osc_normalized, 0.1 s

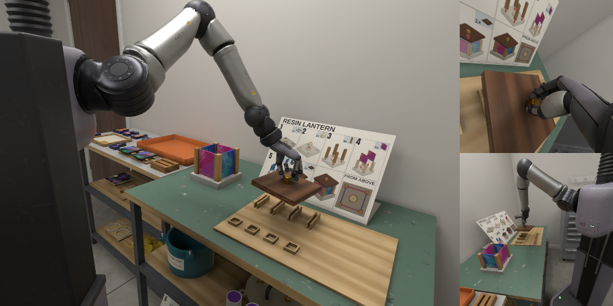R 188 -562 151, -1 -1 -100, -24 -97 1, 13, tips 11 30 105, 19 53 106, 2 57 108, -9 34 56. Base. Camera -490 -350 438, 95 -6 -31, -5 -100 4

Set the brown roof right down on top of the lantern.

[0.143, 0.092, 0.029, 0.001, 0.007, 0.008, 1.00, 0.000, 0.000, 0.000, 0.000, 0.000, 0.000, 0.000, 0.000, 0.000, 0.000, 0.000, 0.000, 0.000, 0.000, 0.000]
